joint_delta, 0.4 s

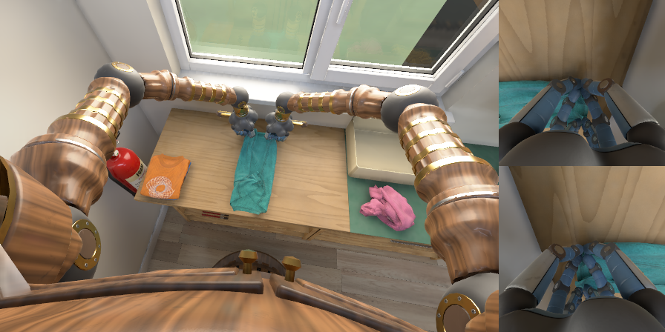R joints 12 74 -122 65 79 -46 -71, 776 -15 880, 18 7 -98, -70 71 -8, 5, tips 0 -9 179, 14 3 180, 0 16 175, -12 3 180. L joints 26 74 -121 71 74 -47 -78, 775 131 881, 18 -7 -98, 71 70 8, 7, tips 0 9 179, 10 -2 180, -1 -18 178, -9 -1 181. Torso joints 565. Base. Camera 104 11 1790, 46 7 -88, 15 -99 0

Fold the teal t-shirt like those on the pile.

R500499500497494506502495t500526482i461497470m500471480r539498471 L495503493495498511506493t500473481i460503469m501535475r540501467 B500500500
